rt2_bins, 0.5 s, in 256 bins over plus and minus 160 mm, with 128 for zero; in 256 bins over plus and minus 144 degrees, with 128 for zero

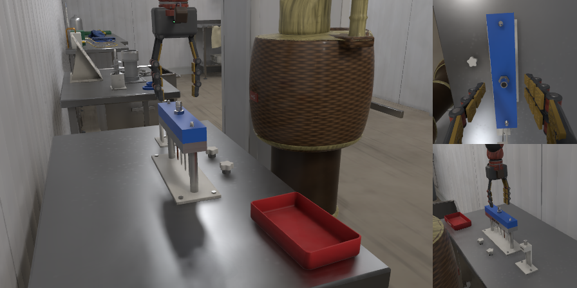R 509 288 214, 0 -1 -100, 100 2 0, 70. Camera 690 1180 389, -28 -91 -32, -96 30 -2

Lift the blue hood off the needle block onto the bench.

0 129 128 102 128 128 128 120
